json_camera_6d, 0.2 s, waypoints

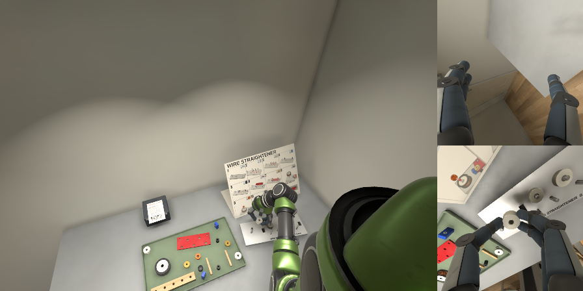R 191 350 965, -1 77 64, 94 21 -25, 21, tips 0 -19 145, 12 19 146, -12 19 147. L -427 511 535, -48 16 86, 44 90 8, 126, tips 0 75 145, 12 -74 147, -12 -74 147. Base. Camera 1771, 0 -77 -63
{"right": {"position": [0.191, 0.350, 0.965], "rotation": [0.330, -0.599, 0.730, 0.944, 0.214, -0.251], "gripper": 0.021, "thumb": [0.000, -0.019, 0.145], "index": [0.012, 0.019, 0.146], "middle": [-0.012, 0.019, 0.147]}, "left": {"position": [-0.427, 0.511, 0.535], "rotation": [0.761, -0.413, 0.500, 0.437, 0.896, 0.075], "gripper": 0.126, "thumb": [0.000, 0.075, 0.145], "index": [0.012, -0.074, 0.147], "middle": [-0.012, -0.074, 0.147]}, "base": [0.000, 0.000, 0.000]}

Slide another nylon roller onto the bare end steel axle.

{"right": {"position": [0.259, 0.343, 0.974], "rotation": [0.329, -0.599, 0.730, 0.944, 0.208, -0.255], "gripper": 0.006, "thumb": [0.000, -0.011, 0.143], "index": [0.012, 0.013, 0.144], "middle": [-0.012, 0.012, 0.145]}, "left": {"position": [-0.427, 0.511, 0.536], "rotation": [0.761, -0.413, 0.501, 0.437, 0.896, 0.075], "gripper": 0.126, "thumb": [0.000, 0.075, 0.145], "index": [0.012, -0.074, 0.147], "middle": [-0.012, -0.074, 0.147]}, "base": [0.000, 0.000, 0.000]}
